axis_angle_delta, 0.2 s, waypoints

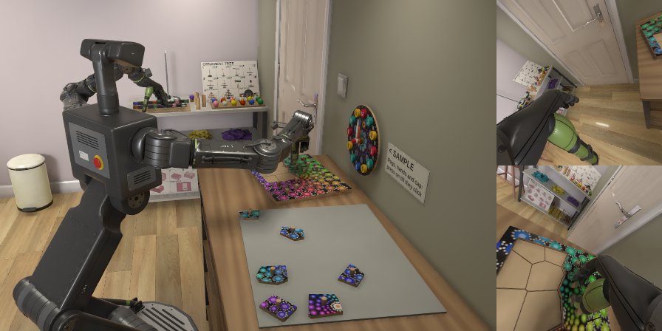R 649 -291 68, 0 -1 -100, 82 58 -1, 25, tips 15 27 125, 24 67 126, 7 67 125, -10 41 66, -21 39 60. L 413 270 234, 0 0 -100, -100 0 0, 96, tips 15 12 123, 21 -106 124, 4 -106 125, -13 -107 122, -28 -104 102. Base. Camera -719 -1185 748, 70 59 -40, 64 -77 0

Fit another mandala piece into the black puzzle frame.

right position: -10.4 -2.3 1.0; rotation: 0.59 0.77 -0.26 0.3; thumb: 0.0 0.0 0.0; index: 0.0 0.0 0.0; middle: 0.0 0.0 0.0; ring: 0.0 0.0 0.0; little: 0.0 0.0 0.0
left position: 0.0 0.0 0.0; rotation: 0.34 -0.92 -0.22 0.1
base: 0.0 0.1 0.0
